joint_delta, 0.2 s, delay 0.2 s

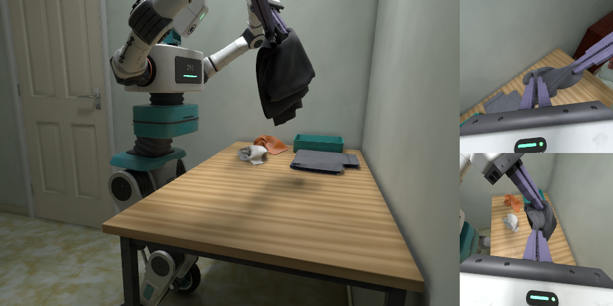R joints 110 39 -60 77 -60 94 -21, 487 -107 1292, 17 69 -71, 97 -24 0, 4. L joints 124 21 -73 87 91 -89 45, 512 5 1288, 60 -30 -74, -44 -90 0, 8. Torso joints 341. Base. Camera 758 -1074 1120, -37 90 -22, 92 38 2

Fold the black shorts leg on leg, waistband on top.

R499502501502500499501502 L445548482656446574573540 T501 B500500500
